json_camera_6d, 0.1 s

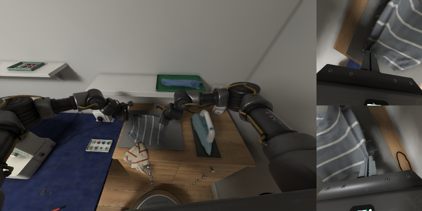R 20 84 726, -28 26 92, 34 -88 35, 2. L -186 72 733, 33 31 89, 18 91 -38, 2. Base. Head -5 45. Camera 1525, 0 -71 -71
{"right": {"position": [0.020, 0.084, 0.726], "rotation": [-0.898, -0.409, -0.163, 0.336, -0.875, 0.348], "gripper": 0.002}, "left": {"position": [-0.186, 0.072, 0.733], "rotation": [0.926, -0.288, -0.244, 0.180, 0.905, -0.384], "gripper": 0.002}, "base": [0.000, 0.000, 0.000], "head": [-0.087, 0.787]}

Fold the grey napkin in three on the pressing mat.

{"right": {"position": [0.019, 0.080, 0.705], "rotation": [-0.904, -0.390, -0.178, 0.305, -0.877, 0.372], "gripper": 0.003}, "left": {"position": [-0.186, 0.068, 0.712], "rotation": [0.927, -0.273, -0.259, 0.156, 0.905, -0.396], "gripper": 0.003}, "base": [0.000, 0.000, 0.000], "head": [-0.087, 0.787]}
